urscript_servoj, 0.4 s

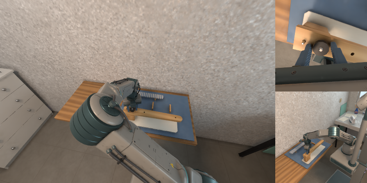R joints -88 51 -62 108 55 58 151, 406 340 141, -1 1 -100, 50 -87 -1, 44. Torso joints 580. Base. Camera 0 174 772, 66 21 -72, 30 -95 0
servoj([-1.5379, 0.8884, -1.0852, 1.8894, 0.9621, 1.0127, 2.6299])
rq_move(154)
set_torso([0.580])
set_base([0.000, 0.000, 0.0000])

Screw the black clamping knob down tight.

servoj([-1.5140, 0.8602, -1.0427, 1.8849, 0.9146, 0.9876, 2.3548])
set_base([0.000, 0.000, -0.0001])
